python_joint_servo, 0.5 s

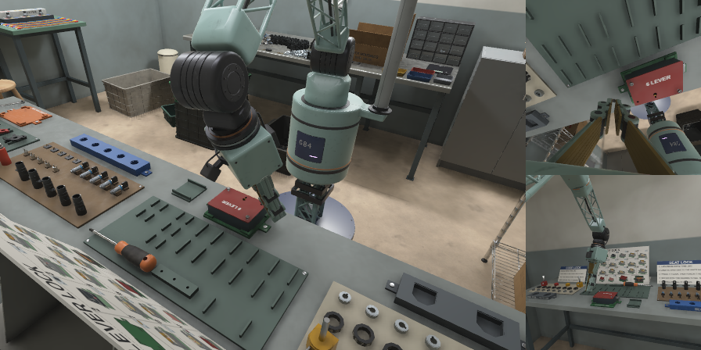R joints -8 45 89 14 69 31, 753 176 928, -39 17 -91, -50 -87 5, 7. Torso joints 69. Base. Camera 1242 420 1386, -72 -41 -56, -52 85 5
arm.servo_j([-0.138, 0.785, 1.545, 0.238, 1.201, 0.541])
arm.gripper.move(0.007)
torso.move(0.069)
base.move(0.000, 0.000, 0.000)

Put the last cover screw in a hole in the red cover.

arm.servo_j([-0.252, 0.539, 1.997, -0.212, 0.540, 0.609])
arm.gripper.move(0.000)
